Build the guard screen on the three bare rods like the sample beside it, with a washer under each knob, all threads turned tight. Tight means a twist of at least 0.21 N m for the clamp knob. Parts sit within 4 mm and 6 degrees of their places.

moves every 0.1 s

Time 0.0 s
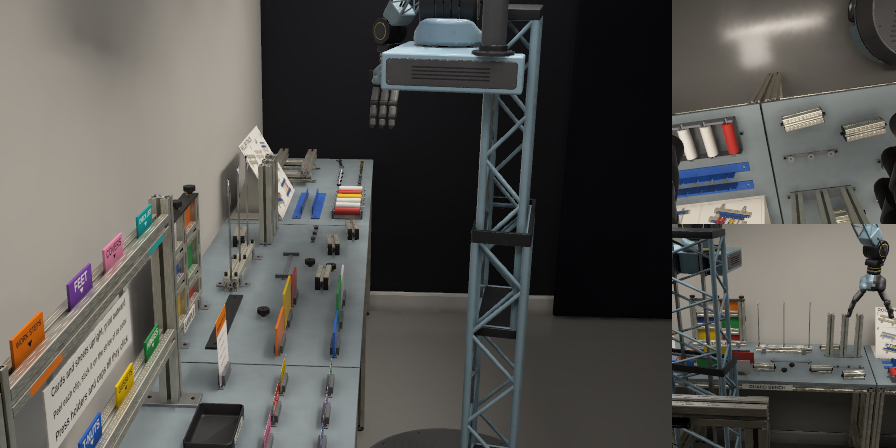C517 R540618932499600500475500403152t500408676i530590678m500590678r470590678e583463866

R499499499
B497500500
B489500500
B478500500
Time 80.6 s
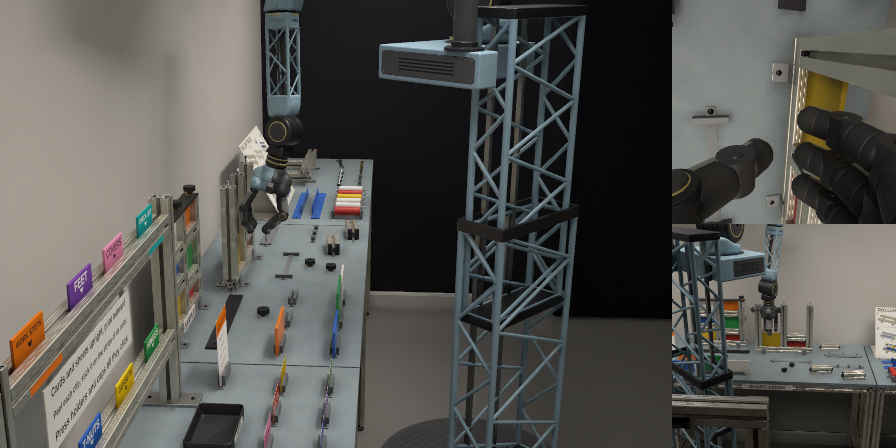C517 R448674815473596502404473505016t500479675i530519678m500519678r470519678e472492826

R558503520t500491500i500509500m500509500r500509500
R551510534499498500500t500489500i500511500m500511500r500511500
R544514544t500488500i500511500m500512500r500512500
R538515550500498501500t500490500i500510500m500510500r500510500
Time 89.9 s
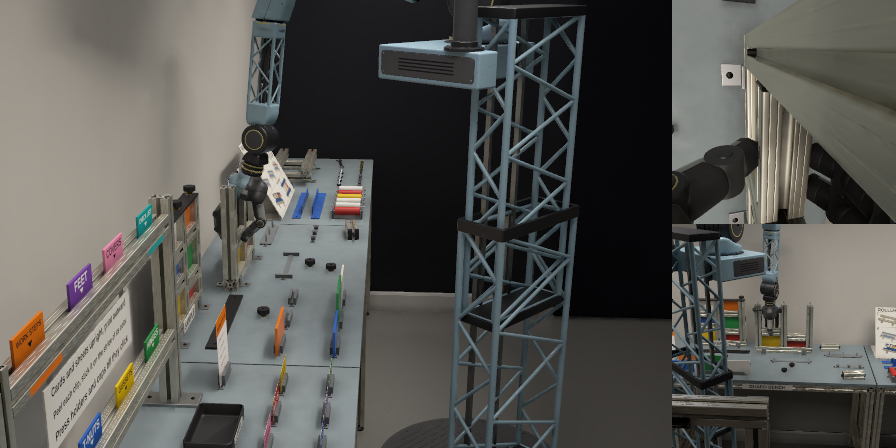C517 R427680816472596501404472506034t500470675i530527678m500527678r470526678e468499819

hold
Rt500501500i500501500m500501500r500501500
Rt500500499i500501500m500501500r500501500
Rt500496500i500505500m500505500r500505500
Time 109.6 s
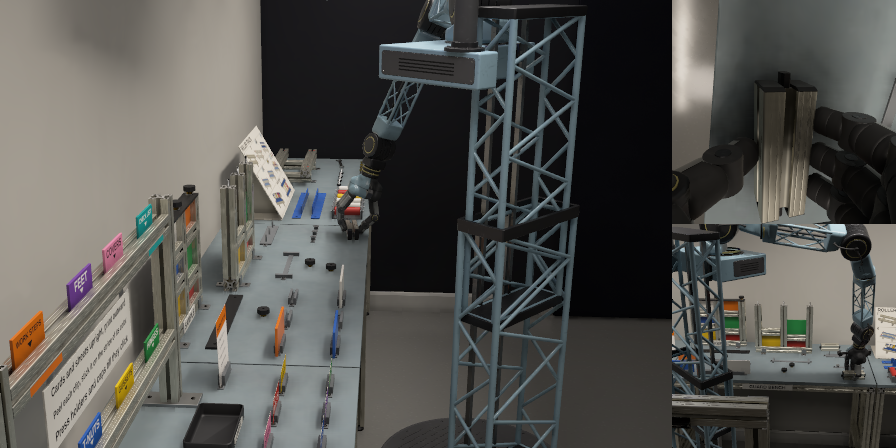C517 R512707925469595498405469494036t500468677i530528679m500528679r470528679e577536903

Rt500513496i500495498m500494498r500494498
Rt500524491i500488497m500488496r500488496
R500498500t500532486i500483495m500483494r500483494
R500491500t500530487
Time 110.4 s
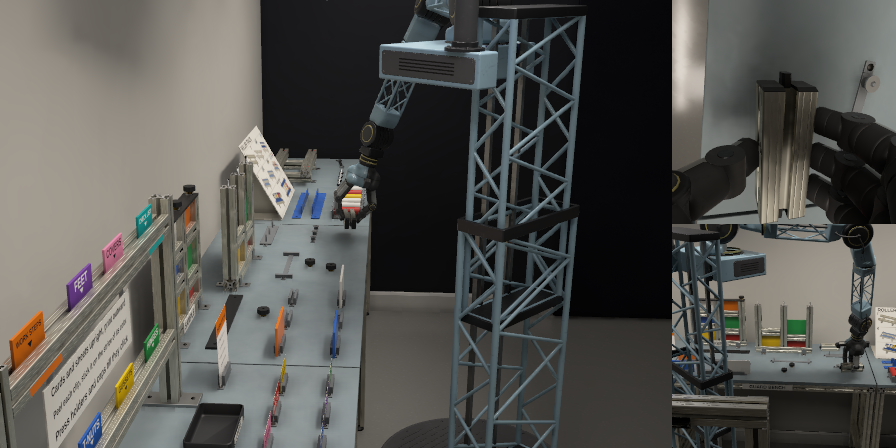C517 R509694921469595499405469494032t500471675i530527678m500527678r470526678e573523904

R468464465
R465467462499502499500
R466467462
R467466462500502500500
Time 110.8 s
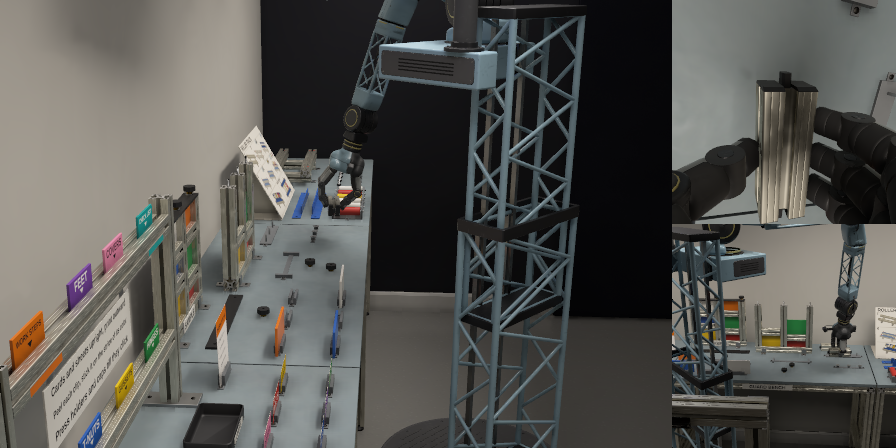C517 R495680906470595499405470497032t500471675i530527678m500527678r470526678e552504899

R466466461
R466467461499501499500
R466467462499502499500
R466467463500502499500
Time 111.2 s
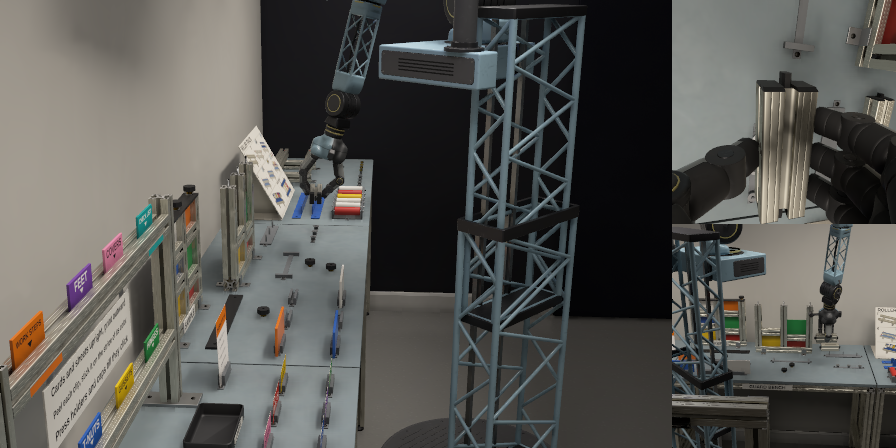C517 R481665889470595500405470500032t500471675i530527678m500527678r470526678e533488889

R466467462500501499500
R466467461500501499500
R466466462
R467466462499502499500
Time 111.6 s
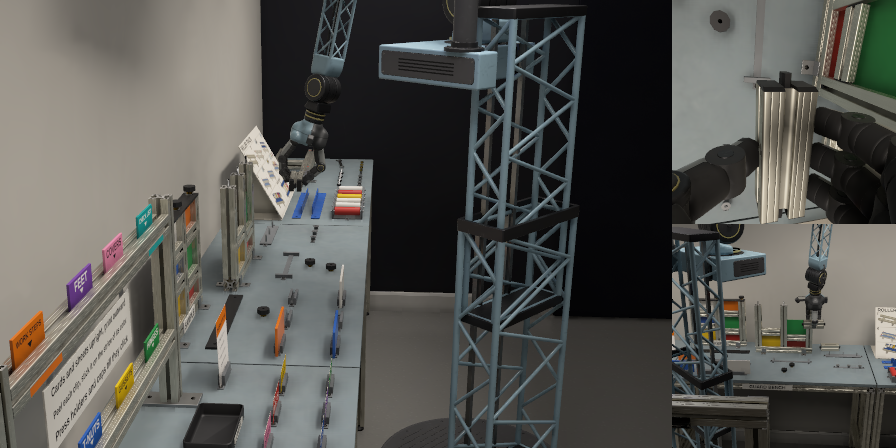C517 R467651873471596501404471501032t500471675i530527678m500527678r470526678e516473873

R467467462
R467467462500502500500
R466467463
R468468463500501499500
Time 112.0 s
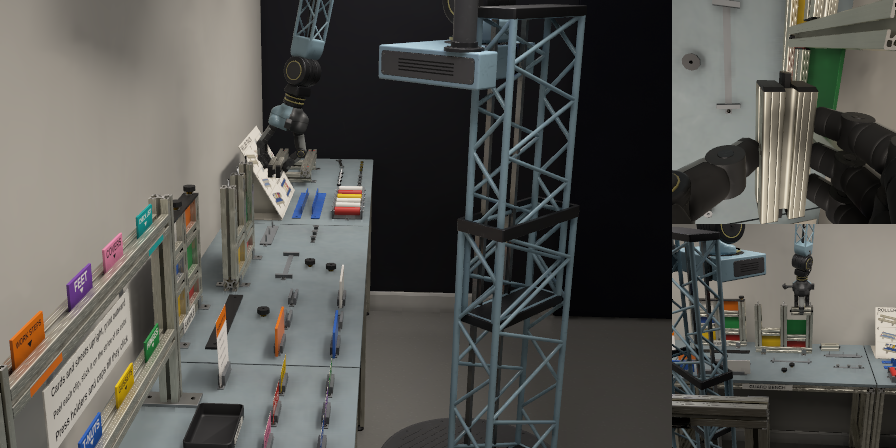C517 R453637857472596501404471504032t500471675i530527678m500527678r470526678e505460855

R470470466500501499500
R477476474
R485484483500501500500
R493493492
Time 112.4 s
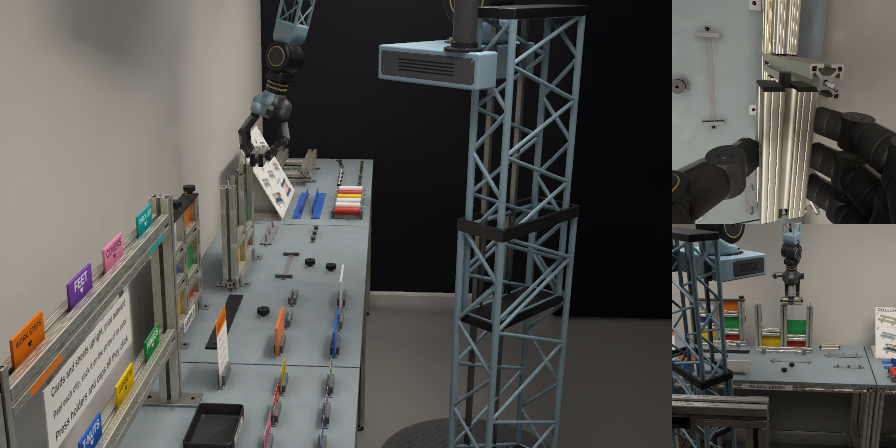C517 R443627845473596502404472506032t500471675i530527678m500527678r470526678e499451839

hold
hold
hold
R494499506
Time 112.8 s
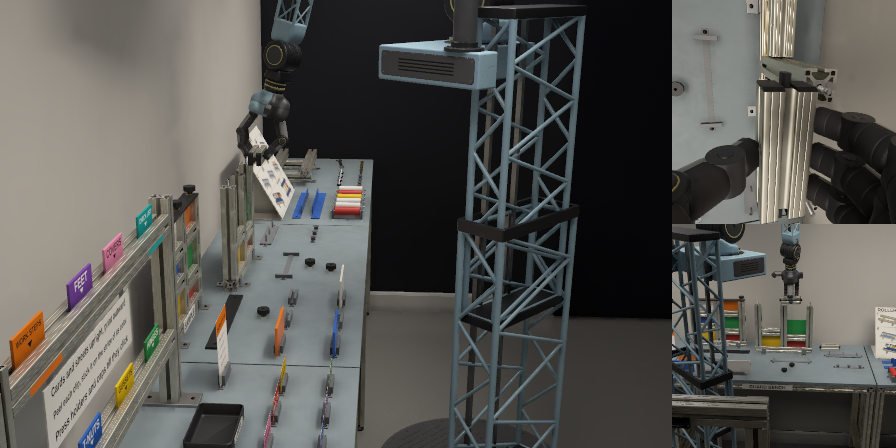C517 R442627844472596502404472506032t500471675i530527678m500527678r470526678e498451838

R487499513499500499500
R478501520499500498500
R472503523
R476508515500500499500
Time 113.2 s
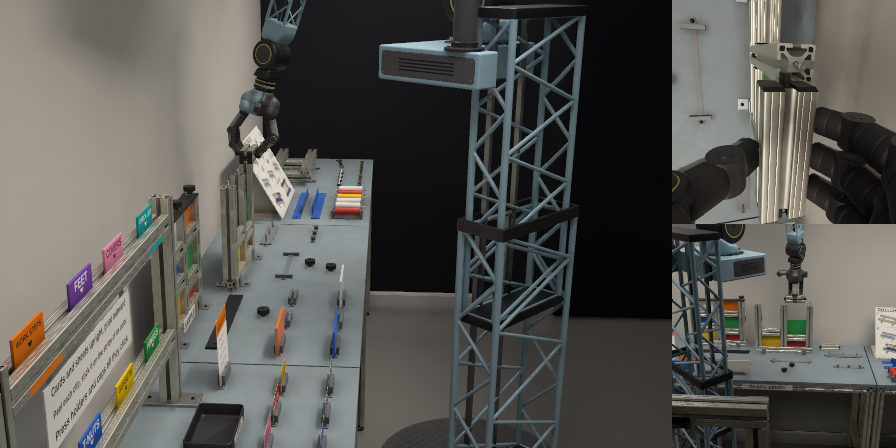C517 R434628852474597501404474506032t500471675i530527678m500527678r470526678e497455840

R486512506
R494513501
R499511500
R500509500
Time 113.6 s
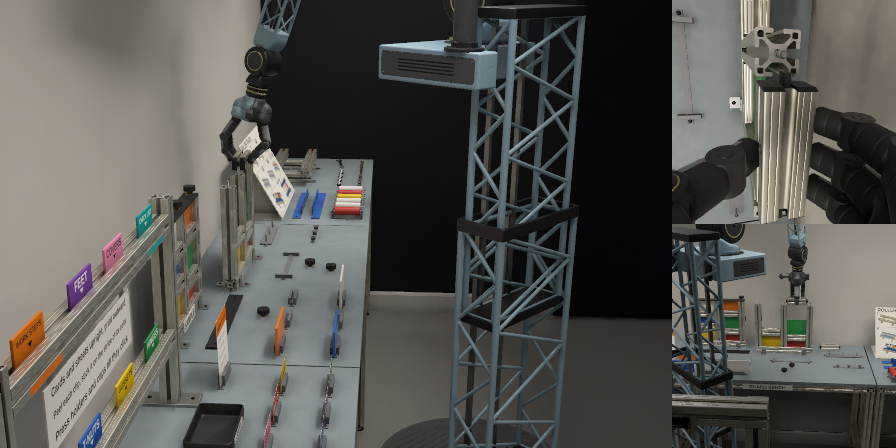C517 R430633853475597501403475506032t500471675i530527678m500527678r470526678e493460841

R501509499
R500508499
R500508500
hold
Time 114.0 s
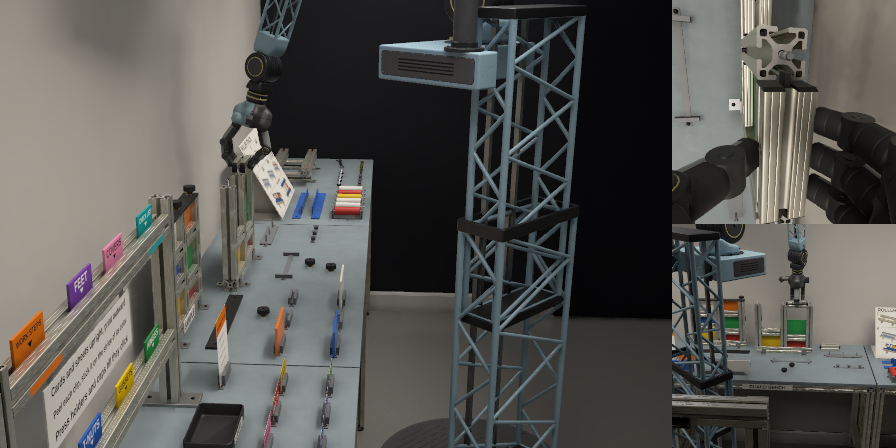C517 R429637853475597501403475506032t500471675i530527678m500527678r470526678e492464842

R501501500
hold
hold
R500509500
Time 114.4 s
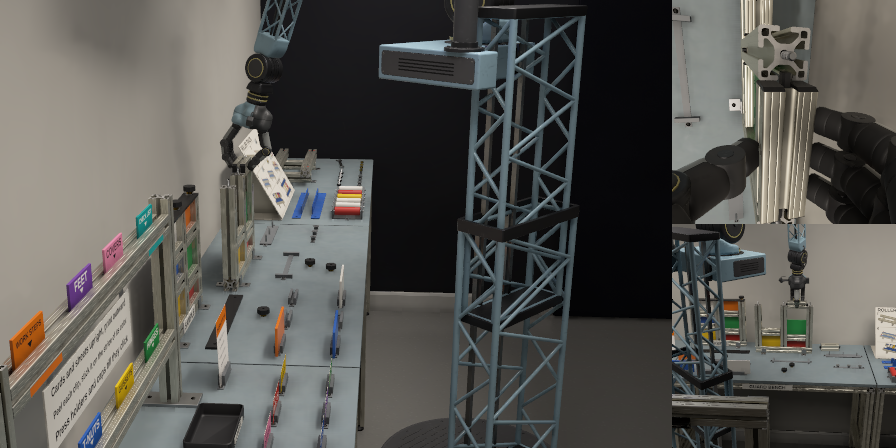C517 R430637853475597501403475506032t500471675i530527678m500527678r470526678e492464842

R500521500
R500532500
R500537500
R501532500
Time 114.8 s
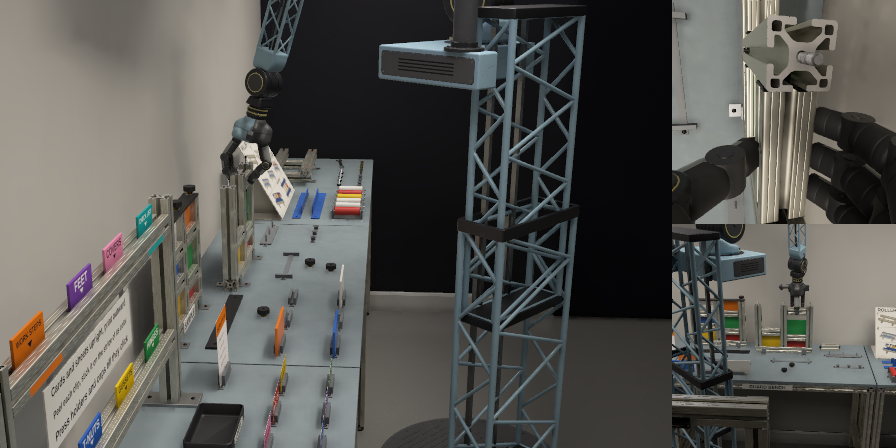C517 R430649853475597501403475506032t500471675i530527678m500527678r470526678e488475844

R501522500
R501515500
R501512500t500523491i500487496m500487496r500487496
R500507500t500508498i500496499m500495499r500496499
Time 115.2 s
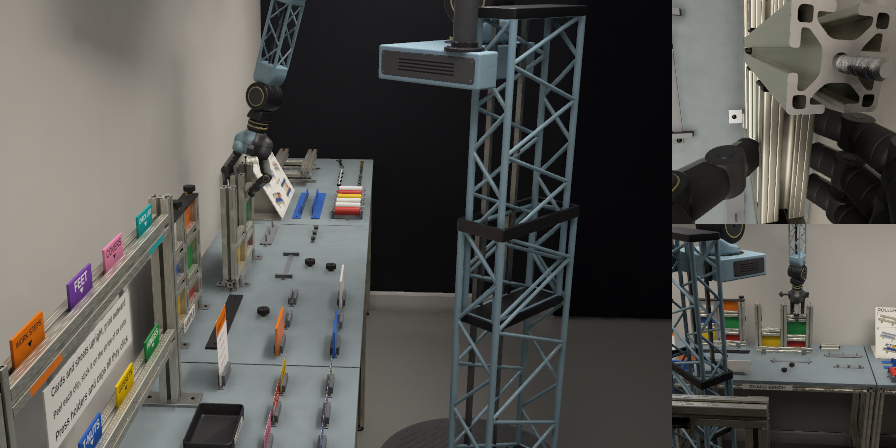C517 R430657853475597501403475506032t500471675i530527678m500527678r470526678e486482846

Rt500499500i500501500m500501500r500501500
hold
Ri500501500m500501500r500501500
Rt500500499i500501500m500501500r500501500
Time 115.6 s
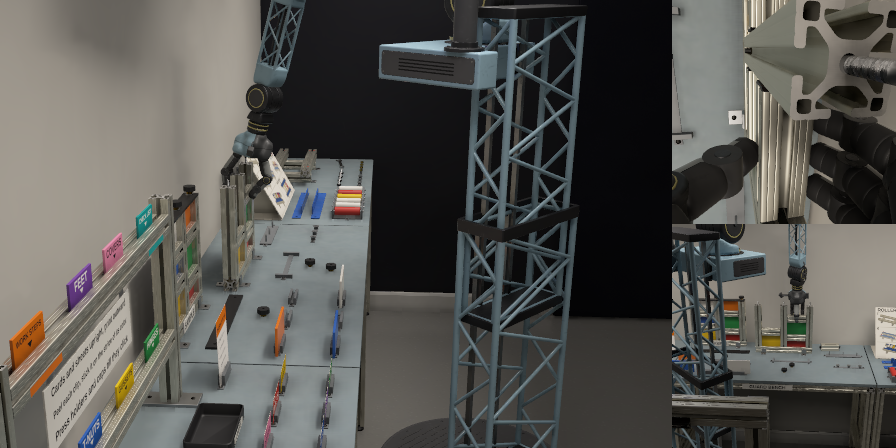C517 R430658853475597501403475506036t500469676i530529678m500528678r470528678e485482846

Rt500498500i500503500m500503500r500503500
Rt500493500i500507500m500507500r500508500
Rt500492500i500507500m500507500
Rt500494500
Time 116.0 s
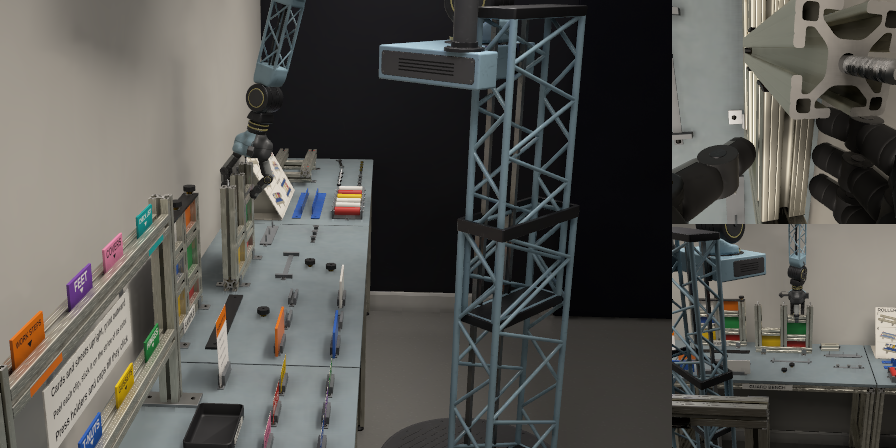C517 R430658853475597501403475506047t500464676i530534678m500534678r470535678e485482846

hold
Rt500499500
hold
hold
R500490500
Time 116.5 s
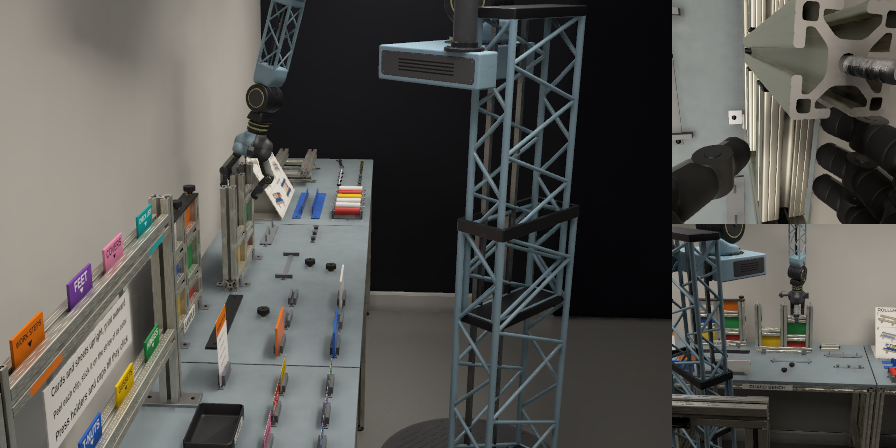C517 R430658853475597501403475506052t500461676i530536678m500536678r470536678e485482846

R503479500
R515470499
R530468498t500501500i500498500m500498500r500498500
R546474497t500505500i500495500m500494500r500494500
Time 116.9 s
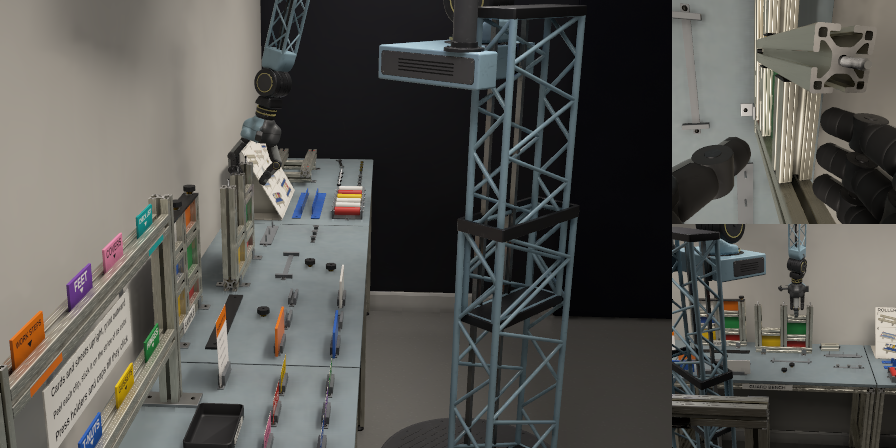C517 R438645853474597501404474506051t500461676i530536678m500536678r470536678e491471846

R557482496499500499500t500508500i500492500m500491500r500491500
R559483492498500496500t500511500i500490500m500489500r500489500
R553481484498499492500t500512500i500489500m500489500r500489500
R539485466498499490500t500510500i500494500m500495500r500495500
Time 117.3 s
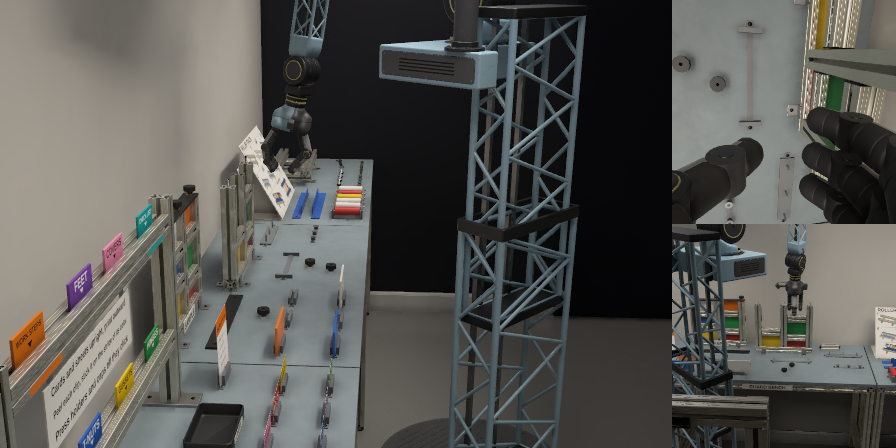C517 R462638848481598500402481506027t500473676i530524678m500523678r470523678e500458848

R525491448498500489500t500505500i500495500m500495500r500495500
R514497441498500490500t500499500i500499500m500499500r500499500
R509499441499500491500t500506498i500496499m500495499r500495499
R507502443500500492500t500502500i500498500m500498500r500498500
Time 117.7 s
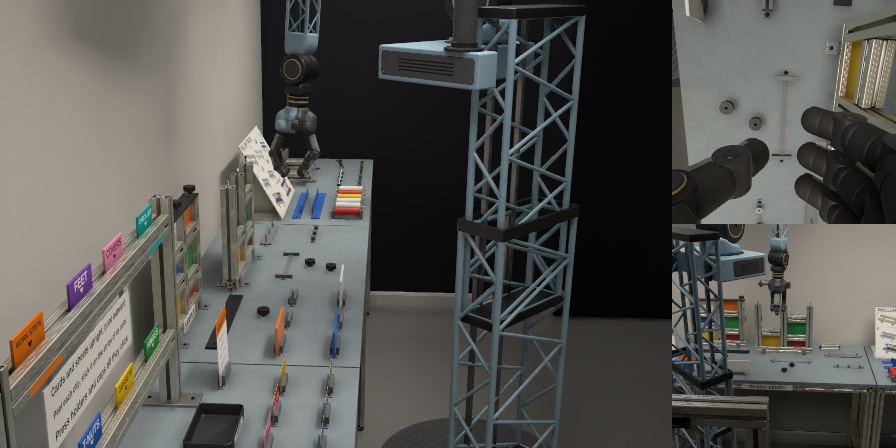C517 R469636823493600498400493506019t500477675i530521678m500520678r470520678e491453828

R506503443500500493500t500505498i500497499m500497499r500497499
R506506442501500494500t500511496i500494498m500494498r500494498
R507507443501500495500t500500501i500500501m500499500r500499500
R508510443502500496500t500503500i500499500m500498500r500498500
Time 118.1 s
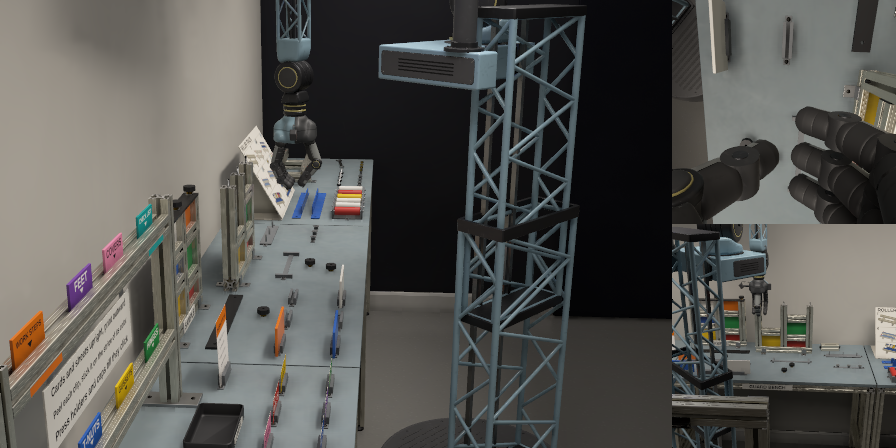C517 R472639799501600499400501507010t500483674i530518677m500516677r470516677e481454803

R509512443502500497500t500494502i500502501m500504501r500504501
R510515442503500498500t500496502r500503501
R512518441503500499500
R513521441503500500500t500498501
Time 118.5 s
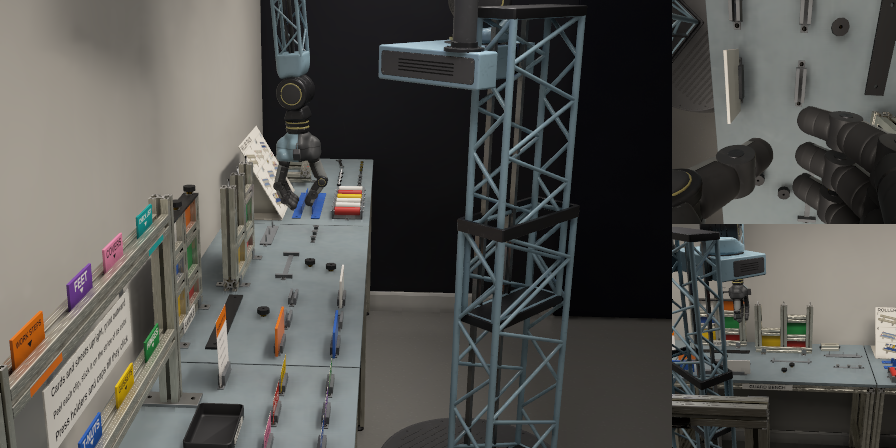C517 R476646774504600503400503507017t500479676i530519678m500519678r470519678e475460775

R515523442503500501500e494524439
R515525443503499503500e497526443
R516527444502499504500e499529445
R516528444501500505500
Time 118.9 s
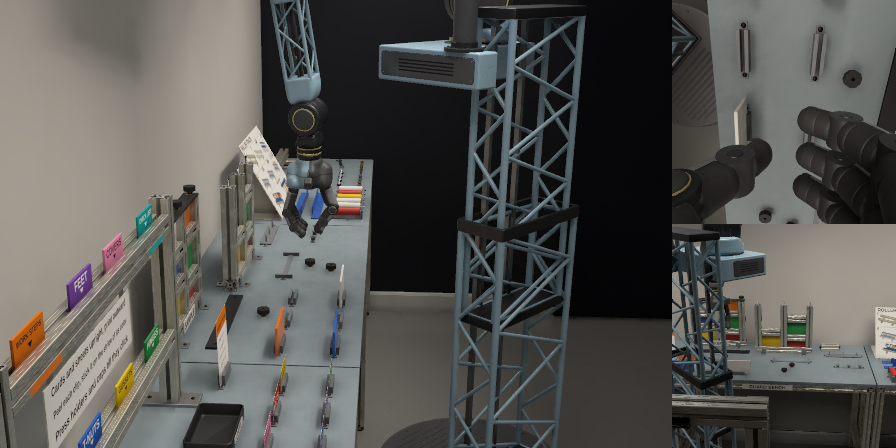C517 R483657750500600507400499506018t500478676i530519678m500520678r470519678e473472749

R516529445501500506500
R517529445500500506500
R517529445499500507500
R517528445499499508500
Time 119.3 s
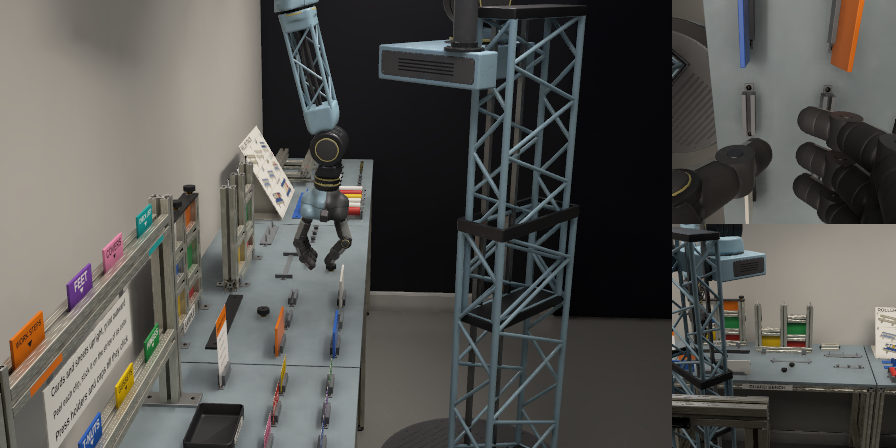C517 R490670727490599508401490506018t500478676i530519678m500520678r470519678e476486727

R517529446498499509500
R518529446497499509500
R517528448496500509500
R514524453497500509500
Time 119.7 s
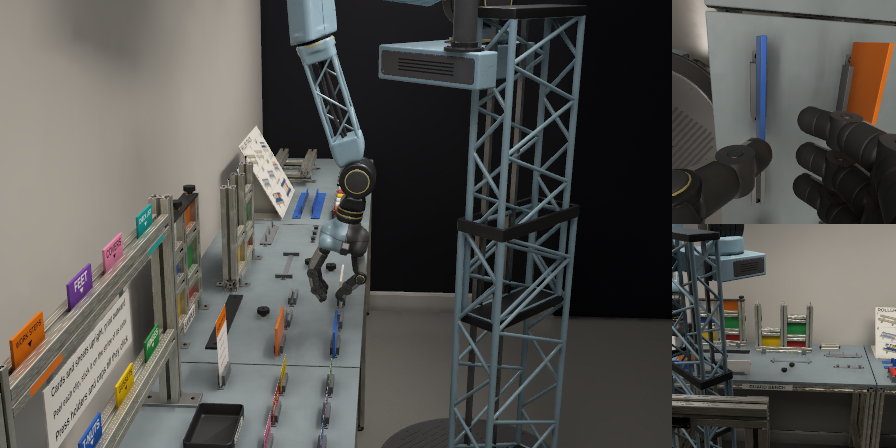C517 R497682704478597504403478506018t500478676i530519678m500520678r470519678e483501709

R511518465497500507500
R508511478498499504500
R502505492
hold
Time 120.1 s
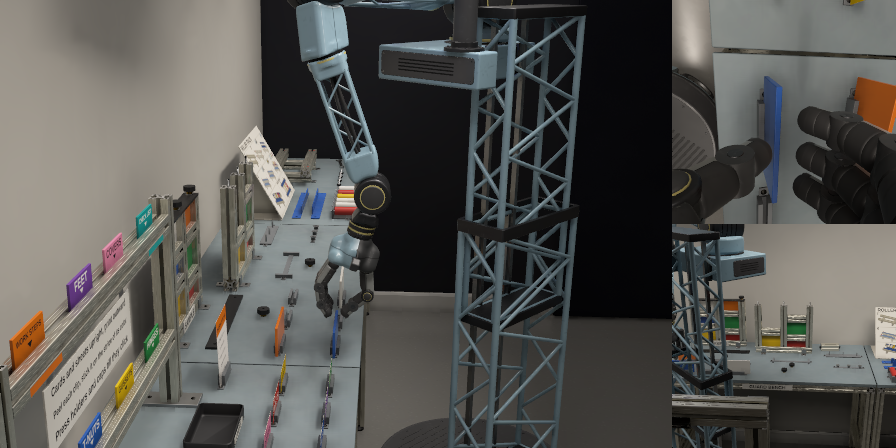C517 R499686696473596502404473506018t500478676i530519678m500520678r470519678e487508701

hold
hold
R500506506
R499512512
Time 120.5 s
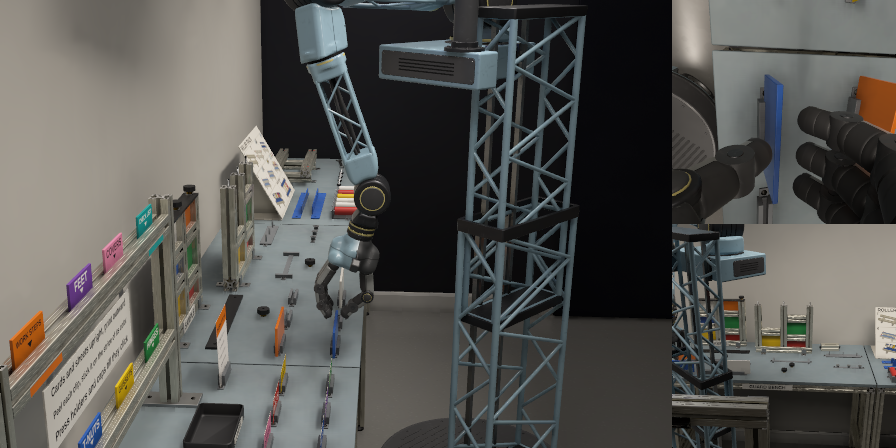C517 R499688698473596502404473506018t500478676i530519678m500520678r470519678e487510702

R499519513
R498522509499499501500
R500522505
R501518502500500500500t500502500i500499500m500499500r500498500
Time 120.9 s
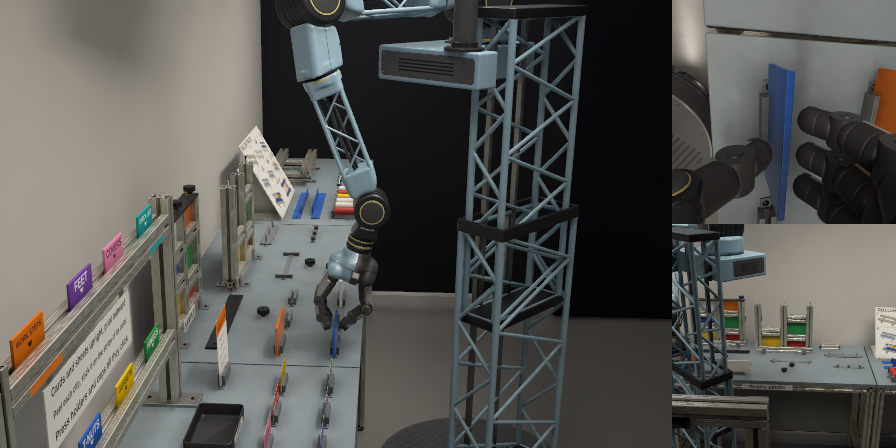C517 R499697701472596501404472505018t500478676i530519678m500520678r470519678e484519705

R500510501t500505500i500496500m500495500r500495500
Rt500505500r500495500
Rt500505500i500496500m500495500r500495500
Rt500505500i500496500m500495500r500495500
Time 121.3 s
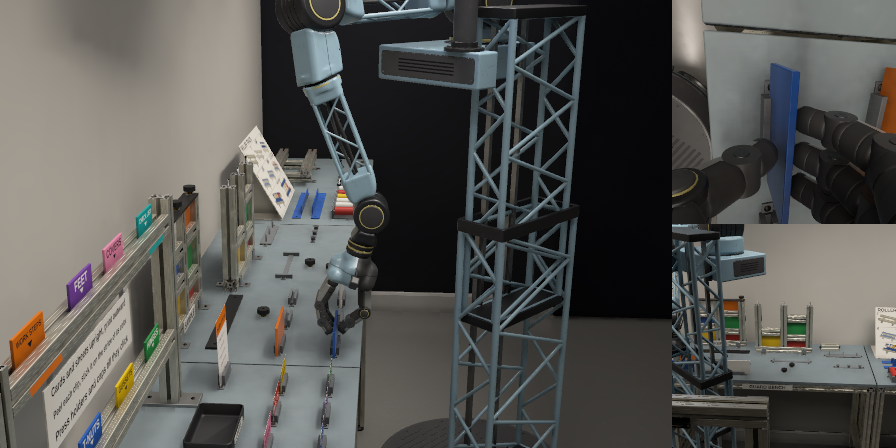C517 R499699701473596502404473505008t500484676i530515678m500515678r470514678e484522705

Rt500505500i500496500m500495500r500495500
Rt500505500i500496500m500495500r500494500
Rt500501500i500501500m500499500r500499500
Rt500505498i500499500m500498499r500497499
Rt500509495i500497498m500496498r500496497
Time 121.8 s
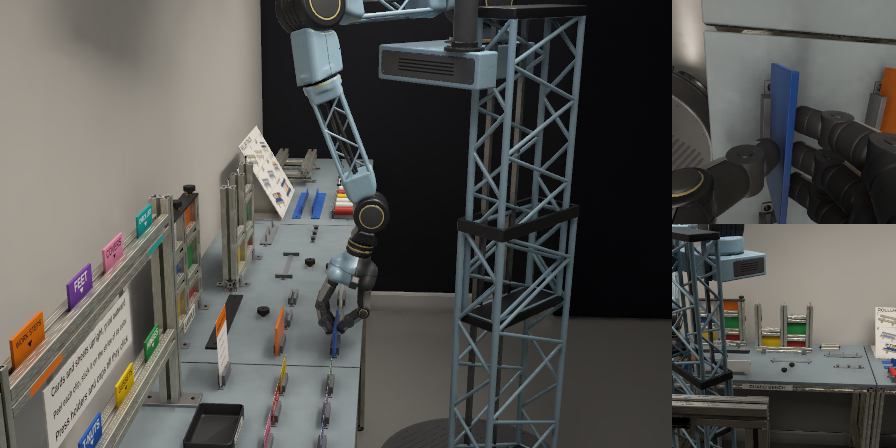C517 R499698701473596502404473505004t500485677i530513678m500512678r470511679e484522705

R500499500t500512494i500494498m500494497r500493497
R500491500
R499480501
R496467508t500511495m500494498
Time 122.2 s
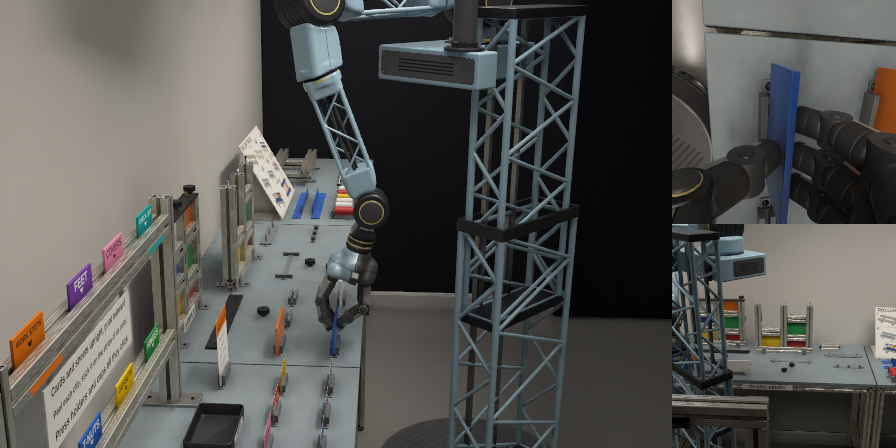C517 R499695701473596502404473505001t500487676i530512678m500511678r470511678e484518706

R491458517
R484460531500500499500
R477467542
R474471548500500499500
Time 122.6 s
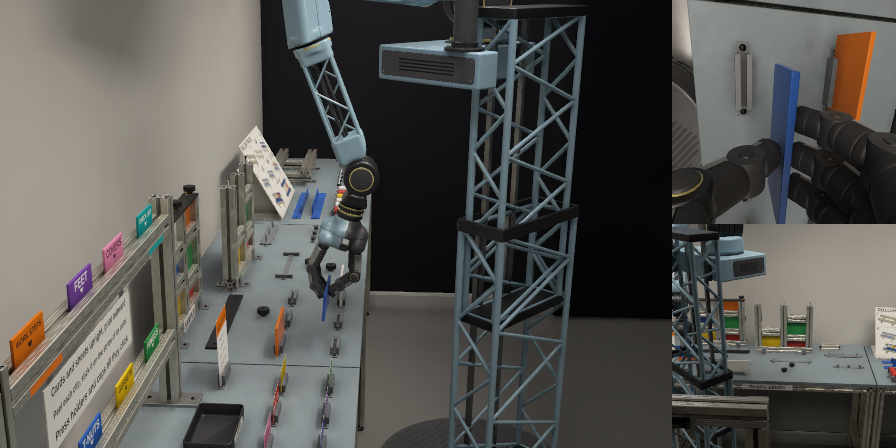C517 R492678713473596501404473505001t500487676i530512678m500511678r470510678e478501717

R474471548500500499500
R475471548500500499500
R475471547500500498500
R474472547
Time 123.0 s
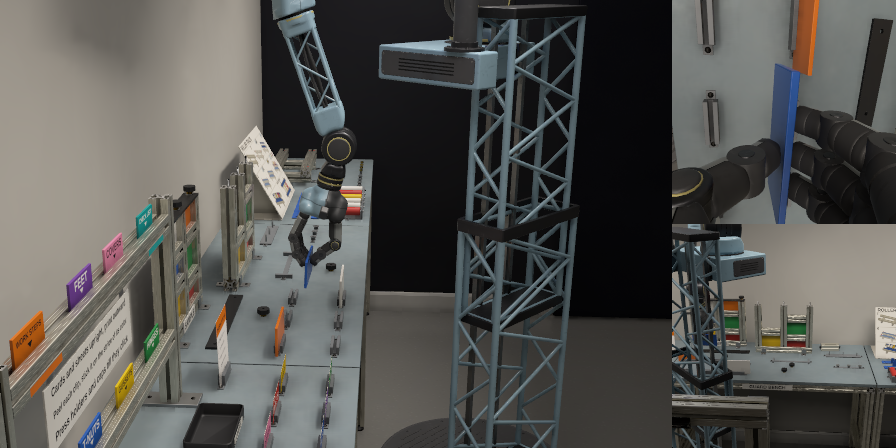C517 R481666733475597501403475505001t500487676i530512678m500511678r470510678e471487738

R474472548
R475471547500501499500
R475471548
R474471547501500499500
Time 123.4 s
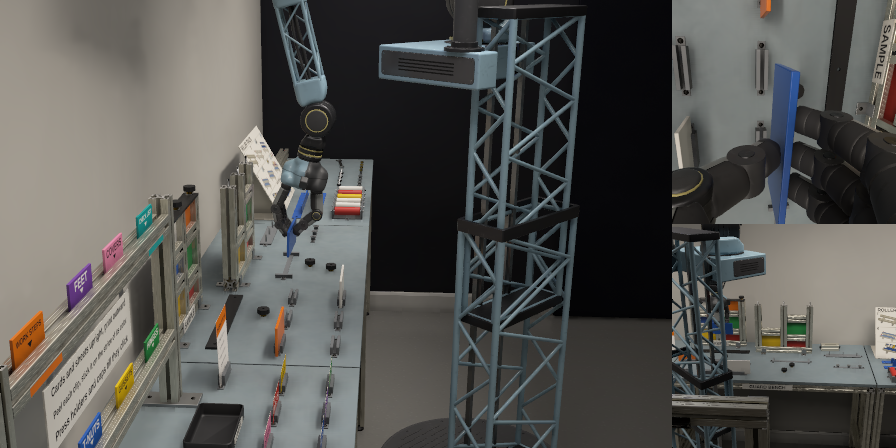C517 R470654753476597501403476506001t500487676i530512678m500511678r470510678e471472759

R474471547501500499500
R474471547500500499500
R475471548500500499500
R475471548500500498500
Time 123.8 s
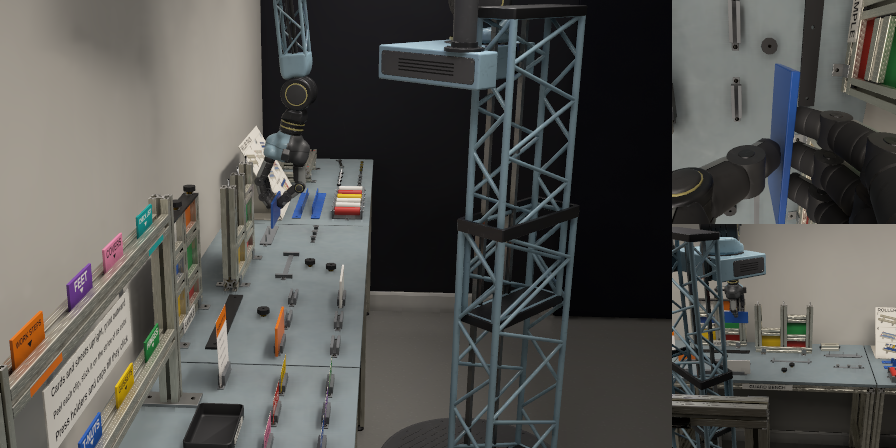C517 R459642773478597501403478506001t500487676i530512678m500511678r470510678e475459777

R475471547
R474471546
R474471547500501499500
R476472546
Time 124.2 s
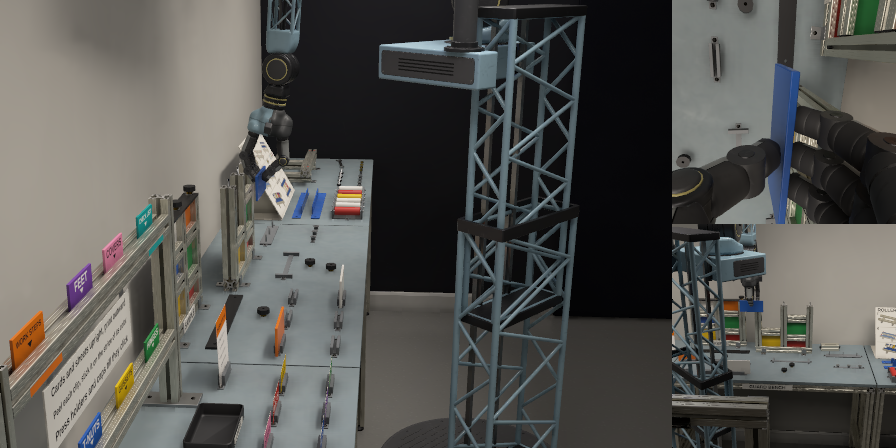C517 R448629793480598501402480506001t500487676i530512678m500511678r470510678e483448793

R478474542500500499500
R483480532
R488486522
R494493510
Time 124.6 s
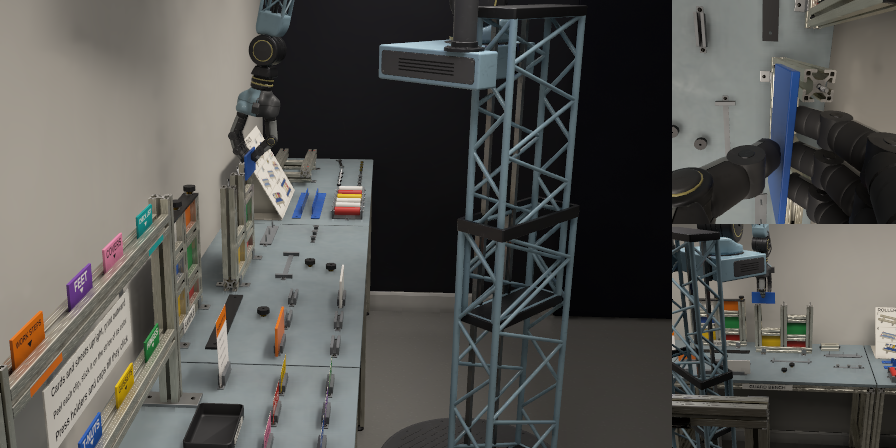C517 R440621807481598501402481506001t500487676i530512678m500511678r470510678e489443802

hold
hold
hold
R494500506
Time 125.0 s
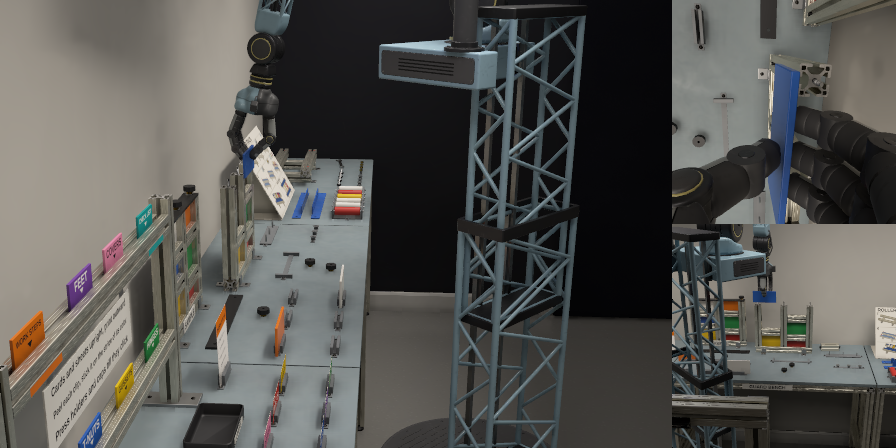C517 R439620808481598501402481506001t500487676i530512678m500511678r470510678e489442803

R487501512500499500500
R479503518500498500500
R474505520500498500500
R478509514
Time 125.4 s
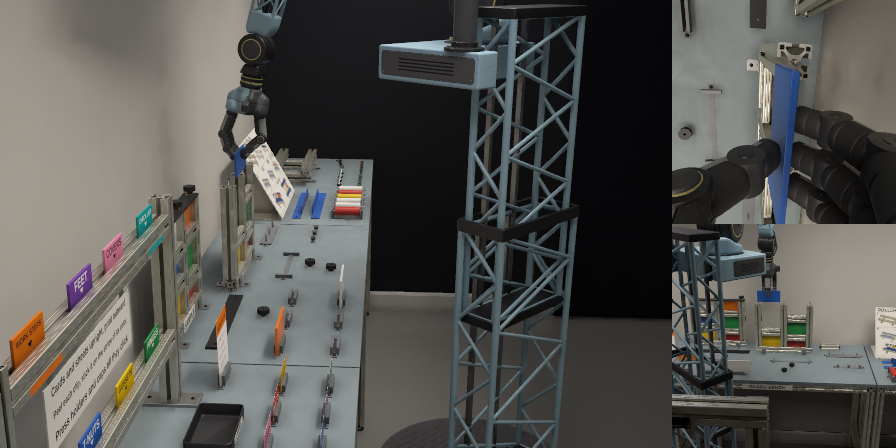C517 R431621814481598501402481504001t500487676i530512678m500511678r470510678e487446807

R486513506
R495513500
R499511500
R501509500
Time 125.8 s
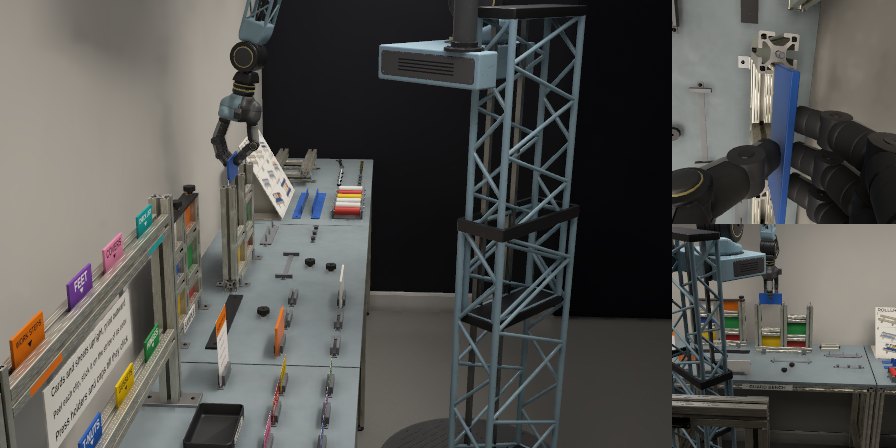C517 R427627816481598501402481504001t500487676i530512678m500511678r470510678e484452809

R500509500
R500508500
R500508500
R501504500
